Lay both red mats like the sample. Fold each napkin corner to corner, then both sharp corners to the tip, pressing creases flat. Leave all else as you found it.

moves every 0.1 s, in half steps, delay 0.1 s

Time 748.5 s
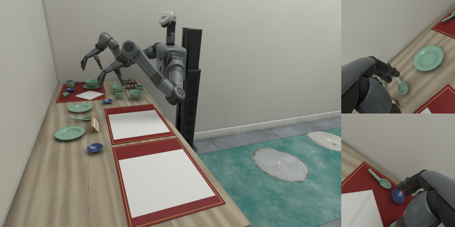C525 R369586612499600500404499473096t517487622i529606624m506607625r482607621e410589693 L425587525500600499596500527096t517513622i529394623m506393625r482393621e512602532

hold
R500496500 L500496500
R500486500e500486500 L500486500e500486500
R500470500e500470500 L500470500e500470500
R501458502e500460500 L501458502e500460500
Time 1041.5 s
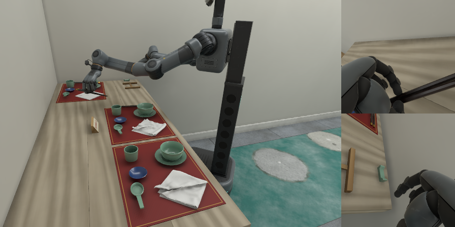C525 R442610698500597525404494526045t517504624i527588625m506544575r487541566e553580698 L389606537500600500523500597003t517469608i525445609m506455564r486457556e482566536

R442504491513466503500
R442504491513466503500
R442504491513466504500
R442504491512466505500
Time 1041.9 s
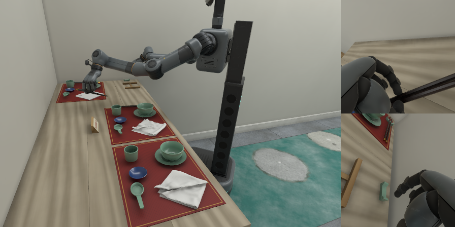C525 R429611697493594534400492501045t517504624i527588625m506544575r487541566e545575696 L389606537500600500523500597003t517469608i525445609m506455564r486457556e482566536

R442504491512466505500
R442504491512466505500
R444506492512468505500
R453504492510472506500
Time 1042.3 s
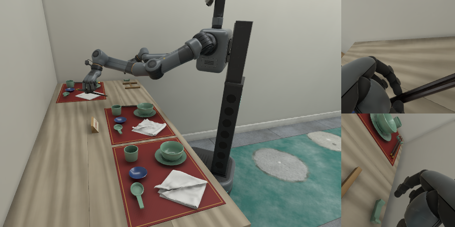C525 R416612695480590539404490475045t517504624i527588625m506544575r487541566e537570693 L389606537500600500523500597003t517469608i525445609m506455564r486457556e482566536

R466502495507478505500
R480502497504488503500
hold
hold
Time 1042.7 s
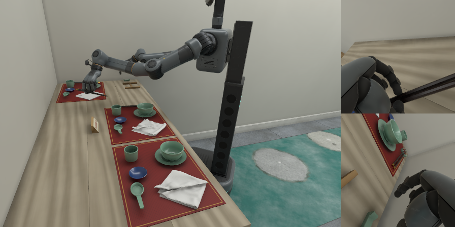C525 R407612694471587541409489459045t517504624i527588625m506544575r487541566e531566690 L389606537500600500523500597003t517469608i525445609m506455564r486457556e482566536

hold
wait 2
R503500501
hold
hold
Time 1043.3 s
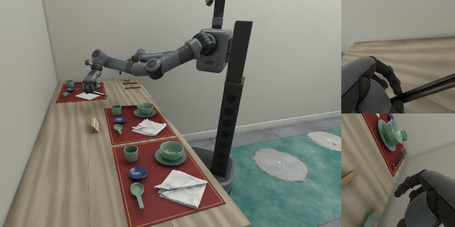C525 R408613694471587541409489459045t517504624i527588625m506544575r487541566e531566690 L389606537500600500523500597003t517469608i525445609m506455564r486457556e482566536

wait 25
R503508505500504500500
R504518512500508500500
R505534518500514500500
R504544521500516500500
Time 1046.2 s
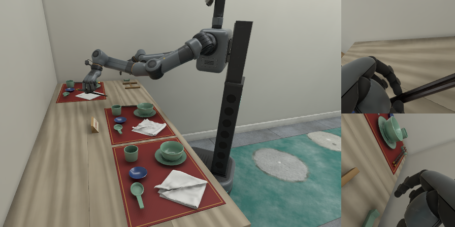C525 R408614695472587541408489462045t517504624i527588625m506544575r487541566e532567689 L389606537500600500523500597003t517469608i525445609m506455564r486457556e482566536

R503550514500512500500
R501546506501506502500
R502534504
R503522501
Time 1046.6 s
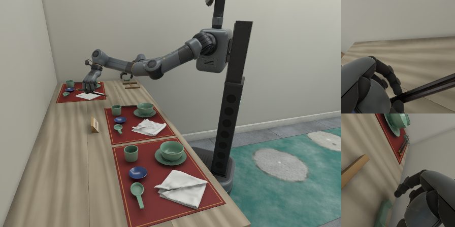C525 R408624698476587543405489470045t517504624i527588625m506544575r487541566e530570684 L389606537500600500523500597003t517469608i525445609m506455564r486457556e482566536

R500510500
hold
R500500500
Rt501502500i500497500
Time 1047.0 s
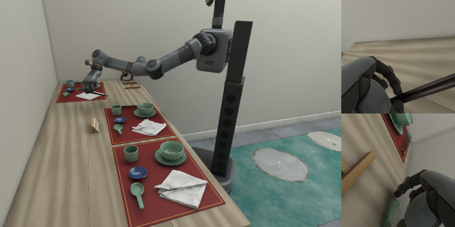C525 R408627698476587544405489470045t516504624i527588625m506544575r487541566e530571682 L389606537500600500523500597003t517469608i525445609m506455564r486457556e482566536

Rt500507500i499492500
Rt500511500i499488500
Rt500510500i499489500
Rt500509500i499495500
Rt501498500i500499500
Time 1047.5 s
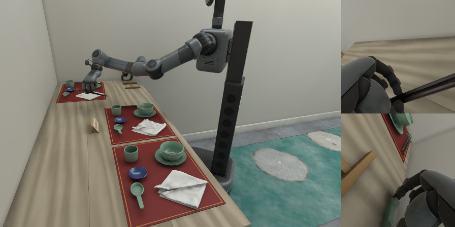C525 R408627698476587544405489470032t516513624i526578625m506544575r487541566e530571682 L389606537500600500523500597003t517469608i525445609m506455564r486457556e482566536

Rt501502500i500495499m500500499r500500499
Rt501506499i499490498m500500497r500500497
R500498500t500508499
R500488500t501511499i499489499m500500497r500500497
